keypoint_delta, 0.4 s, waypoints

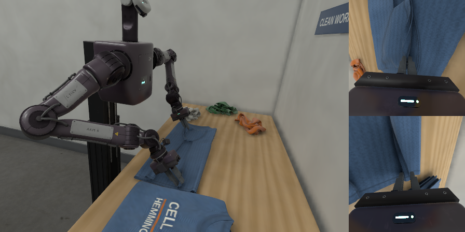R 53 540 694, 62 77 -18, 74 -64 -21, 17. L 113 535 1209, 49 86 -14, -83 50 24, 4. Base. Camera 1372, 2 36 93, 100 -7 0

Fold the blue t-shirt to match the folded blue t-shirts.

R488488503492507503510491498 L490494504477514504525485491 B500500500
